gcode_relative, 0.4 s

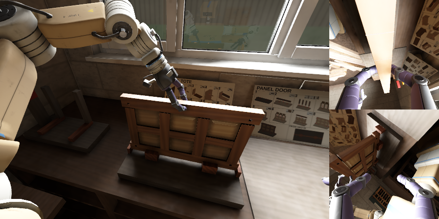R 385 -217 283, 10 80 -59, -69 -37 -62, 57, tips 0 -37 146, 0 37 146. L 485 176 352, 24 -50 -83, 96 23 14, 19, tips 0 18 145, 0 -18 146. Base. Head 29 34. Camera 96 41 608, 72 39 -57, 48 -88 0

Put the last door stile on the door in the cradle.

T1 G91 G1 X0.0 Y0.0 Z0.0 A0.0 B0.0 C0.0 S56.9
T2 G91 G1 X0.1 Y-1.0 Z-10.3 A0.0 B0.0 C0.0 S4.3
